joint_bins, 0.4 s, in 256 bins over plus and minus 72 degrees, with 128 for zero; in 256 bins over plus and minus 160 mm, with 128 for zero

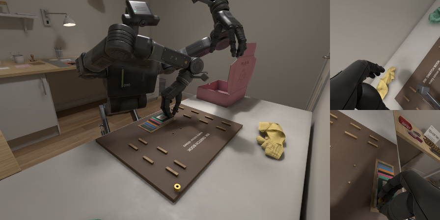R joints 135 -14 -109 80 117 -109 173, 452 60 804, 1 0 -100, 2 -100 0, 6, tips 15 36 124, 24 58 125, 6 57 125, -10 43 56, -22 42 51. L joints 148 44 -85 94 93 -97 50, 542 209 1067, 0 0 -100, -100 0 0, 96, tips 15 12 123, 21 -106 124, 4 -106 125, -13 -107 122, -28 -104 102. Torso joints 94. Camera 1016 -289 1121, -79 44 -42, 47 88 4

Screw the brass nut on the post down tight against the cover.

124 131 135 135 115 125 121 24 125 117 131 129 135 130 128 135 130 128 128 128 128 128 128 128 128 128 128 128 128 128 255 128 128 128 128 128 128 128 128 128 128 128 128 128 128 128 128
